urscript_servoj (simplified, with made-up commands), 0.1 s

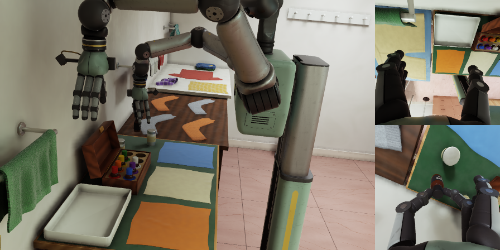R joints 110 50 -122 90 -72 12 5, 565 -365 141, 2 1 -100, -56 83 0, 17, tips 0 -18 145, 23 79 145, 0 17 147, -23 84 143. L joints -24 146 22 84 -80 51 -158, 521 424 424, 0 0 -100, 0 -100 0, 126, tips 0 76 145, 23 -74 147, 0 -74 147, -23 -74 147. Torso joints 741. Base. Camera 208 1389 733, 6 -94 -33, -99 -9 8
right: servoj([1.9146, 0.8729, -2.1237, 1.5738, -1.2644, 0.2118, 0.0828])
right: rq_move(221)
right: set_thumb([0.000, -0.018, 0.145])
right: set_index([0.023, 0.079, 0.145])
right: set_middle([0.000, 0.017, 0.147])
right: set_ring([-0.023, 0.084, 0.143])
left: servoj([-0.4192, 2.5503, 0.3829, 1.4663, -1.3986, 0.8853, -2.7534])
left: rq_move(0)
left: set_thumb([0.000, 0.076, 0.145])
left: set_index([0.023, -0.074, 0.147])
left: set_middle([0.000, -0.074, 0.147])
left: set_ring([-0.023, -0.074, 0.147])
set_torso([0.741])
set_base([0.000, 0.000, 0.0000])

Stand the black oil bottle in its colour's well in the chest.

right: servoj([1.9490, 0.8621, -2.0944, 1.6085, -1.3131, 0.2290, 0.1213])
right: rq_move(251)
right: set_thumb([0.000, -0.005, 0.140])
right: set_index([0.023, 0.078, 0.145])
right: set_middle([0.000, -0.004, 0.138])
right: set_ring([-0.023, 0.080, 0.145])
left: servoj([-0.4201, 2.5505, 0.3823, 1.4648, -1.3982, 0.8856, -2.7544])
set_base([0.000, 0.000, 0.0002])
